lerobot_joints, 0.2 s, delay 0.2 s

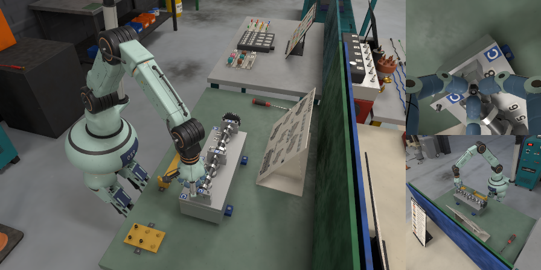R joints 26 27 92 5 54 -144, 468 -228 175, 1 0 -100, -43 90 0, 15, tips 0 -16 132, 13 8 132, -14 8 132. Torso joints 266. Base. Camera 714 -770 945, -26 70 -66, 94 33 -2
{"j1.pos": 25.7, "j2.pos": 26.7, "j3.pos": 91.5, "j4.pos": 4.8, "j5.pos": 53.9, "j6.pos": -144.0, "grip.pos": 11, "thumb_x.pos": 0.0, "thumb_y.pos": -15.6, "thumb_z.pos": 132.2, "index_x.pos": 13.1, "index_y.pos": 8.0, "index_z.pos": 132.2, "middle_x.pos": -13.9, "middle_y.pos": 8.1, "middle_z.pos": 132.4, "t1.pos": 265.8, "forward.pos": 0.0, "left.pos": 0.0, "turn_left.pos": 0.0}

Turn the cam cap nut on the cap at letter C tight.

{"j1.pos": 25.6, "j2.pos": 26.7, "j3.pos": 91.2, "j4.pos": 4.4, "j5.pos": 54.5, "j6.pos": -157.1, "grip.pos": 4, "thumb_x.pos": 0.0, "thumb_y.pos": -10.6, "thumb_z.pos": 132.2, "index_x.pos": 9.1, "index_y.pos": 5.0, "index_z.pos": 132.2, "middle_x.pos": -9.0, "middle_y.pos": 4.9, "middle_z.pos": 132.4, "t1.pos": 265.8, "forward.pos": 0.0, "left.pos": 0.0, "turn_left.pos": 0.0}
